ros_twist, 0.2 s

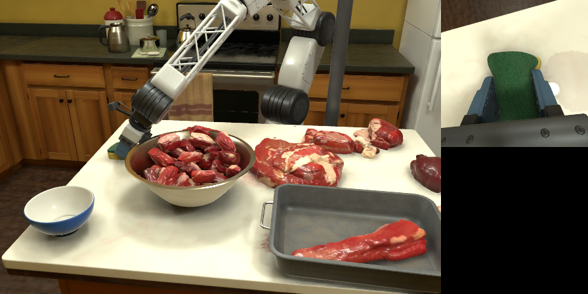R 740 44 28, 39 -41 -83, -71 -70 1, 44. Camera 1123 1127 565, -51 -74 -43, -82 57 -1

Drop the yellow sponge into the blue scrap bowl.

twist: {linear: {x: 0.043, y: 0.043, z: 0.060}, angular: {x: 0.04, y: -0.02, z: 0.08}}
gripper: {position: 0.043}
